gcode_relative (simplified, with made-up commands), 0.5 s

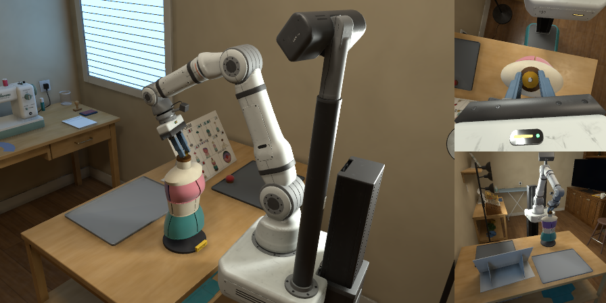R 463 -54 384, -47 -9 -88, -19 98 0, 29. Base. Camera -305 964 977, 46 -78 -42, -86 -52 4

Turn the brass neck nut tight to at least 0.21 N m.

G91 G1 X0.8 Y-2.3 Z0.2 A0.1 B-0.2 C51.7 S37.5
